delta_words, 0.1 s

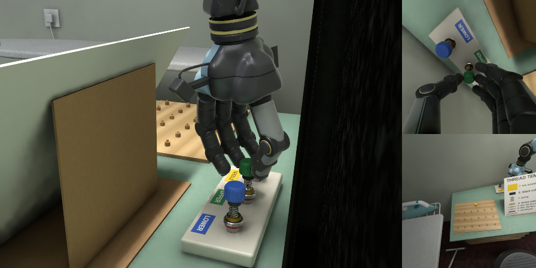R 73 223 521, 17 98 11, -55 0 83, 25, tips 0 -25 176, 30 21 178, 0 23 179, -30 19 177. Camera 1077, 1 34 94, 100 -2 0

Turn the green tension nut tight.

R away 1 cw 17 close 16t500504498i500500499m500495498r500499500
